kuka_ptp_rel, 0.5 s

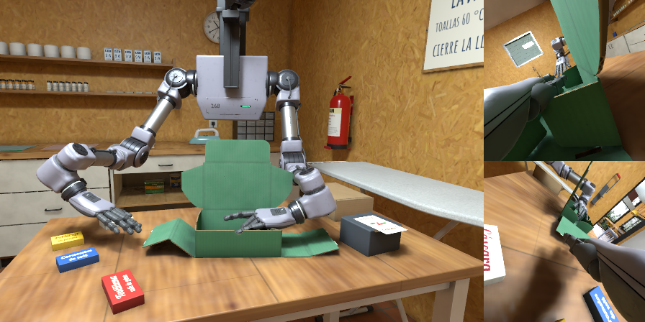R joints 27 23 73 65 -98 -85, 522 -328 19, 4 10 -99, 9 99 11, 29, tips 56 104 74, 30 143 98, 5 153 102, -20 145 97, -44 122 85. L joints 21 3 77 67 -91 -71, 503 86 9, -8 -48 -88, -20 87 -46, 0, tips 55 -100 81, 30 -143 97, 5 -67 125, -13 -67 121, -44 -122 86. Torso joints 458. Base. Camera 1299 66 380, -98 -2 -17, -2 100 2

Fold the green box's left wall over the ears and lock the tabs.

R: PTP_REL {A1 -1.45, A2 -4.13, A3 -1.33, A4 -4.42, A5 2.91, A6 -1.75}
R: GRIP(28.1)
R: SET_index({index_x -0.1, index_y -1.0, index_z 0.7})
R: SET_little({little_x -0.1, little_y 0.4, little_z -1.4})
